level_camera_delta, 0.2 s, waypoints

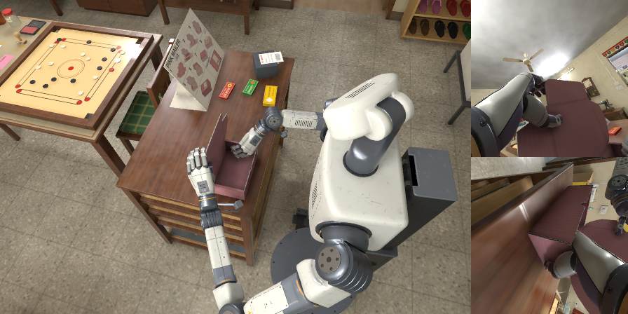R -61 1124 755, -65 69 31, -30 15 -94, 4, tips 11 37 123, 19 57 123, 4 57 122, -12 55 120, -27 59 109. L -167 924 591, -8 20 98, 20 96 -19, 61, tips 18 -9 125, 21 -85 125, 4 -84 125, -13 -85 121, -27 -87 109. Base. Camera 1965, -5 84 54, 100 7 0

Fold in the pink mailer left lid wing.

R500508500500500499496t507527487i500489496m500499500r500499499l500499500 L505504502498504520499t496499500i500501500m500500500r500501500l500500500 B500500500
